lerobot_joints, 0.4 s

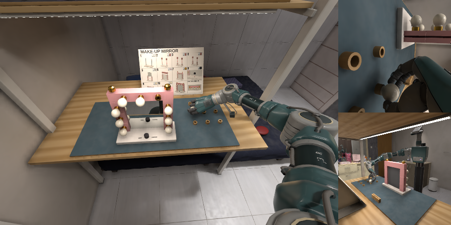R joints 66 59 -81 61 -36 58 32, 634 -329 48, 68 21 -71, -29 96 0, 29, tips 15 22 125, 24 66 126, 6 66 126, -10 40 66, -21 40 59. Torso joints 646. Base. Head -17 45. Camera 131 -29 590, 68 -21 -71, -29 -96 0
{"j1.pos": 65.9, "j2.pos": 59.5, "j3.pos": -81.2, "j4.pos": 60.8, "j5.pos": -35.6, "j6.pos": 58.4, "j7.pos": 31.9, "grip.pos": 30, "thumb_x.pos": 15.0, "thumb_y.pos": 22.1, "thumb_z.pos": 124.7, "index_x.pos": 24.3, "index_y.pos": 65.8, "index_z.pos": 126.1, "middle_x.pos": 6.0, "middle_y.pos": 65.9, "middle_z.pos": 125.7, "ring_x.pos": -9.8, "ring_y.pos": 40.3, "ring_z.pos": 65.8, "little_x.pos": -21.0, "little_y.pos": 39.5, "little_z.pos": 59.3, "t1.pos": 646.3, "forward.pos": 0.0, "left.pos": 0.0, "turn_left.pos": 0.0, "pan.pos": -17.2, "tilt.pos": 44.7}

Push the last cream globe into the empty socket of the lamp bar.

{"j1.pos": 66.1, "j2.pos": 59.7, "j3.pos": -81.2, "j4.pos": 61.1, "j5.pos": -35.7, "j6.pos": 58.4, "j7.pos": 32.2, "grip.pos": 12, "thumb_x.pos": 16.0, "thumb_y.pos": 32.7, "thumb_z.pos": 122.4, "index_x.pos": 23.2, "index_y.pos": 60.4, "index_z.pos": 123.9, "middle_x.pos": 6.0, "middle_y.pos": 62.3, "middle_z.pos": 123.8, "ring_x.pos": -9.8, "ring_y.pos": 40.2, "ring_z.pos": 62.8, "little_x.pos": -21.0, "little_y.pos": 39.5, "little_z.pos": 56.3, "t1.pos": 646.3, "forward.pos": 0.1, "left.pos": 0.0, "turn_left.pos": 0.0, "pan.pos": -17.1, "tilt.pos": 44.7}
